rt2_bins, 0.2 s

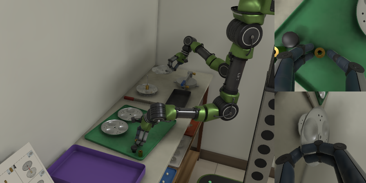R 569 -280 168, 60 68 -42, 28 31 91, 0, tips 0 -28 147, 12 -23 114, -12 -22 115. L 496 417 25, 32 19 -93, 50 -87 0, 29, tips 0 24 146, 12 -23 147, -12 -22 147. Base. Camera 6 1626 964, 34 -83 -45, -92 -39 2

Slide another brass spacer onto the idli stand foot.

0 128 128 128 128 128 128 255 128 128 128 128 128 128 128 128 128 128 128 128 128 128 128 209 128 124 128 128 133 128 128 132 128 128 128 128
